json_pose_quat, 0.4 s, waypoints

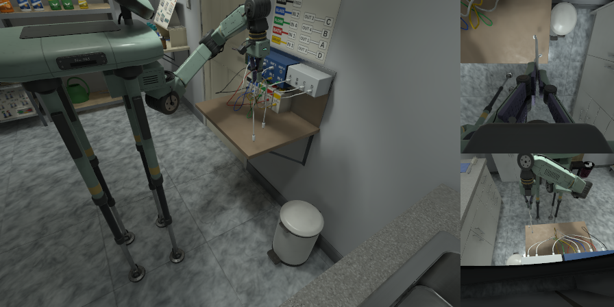R 568 -220 1135, 10 -4 -99, 2 -100 4, 3. Base. Camera -9 -960 1495, 41 66 -63, 86 -51 2
{"arm": {"position": [0.568, -0.220, 1.135], "rotation": [0.019, 0.998, 0.011, 0.050], "gripper": 0.003}, "base": [0.000, 0.000, 0.000]}

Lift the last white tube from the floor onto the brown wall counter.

{"arm": {"position": [0.575, -0.095, 1.064], "rotation": [0.013, 0.996, 0.085, 0.035], "gripper": 0.000}}
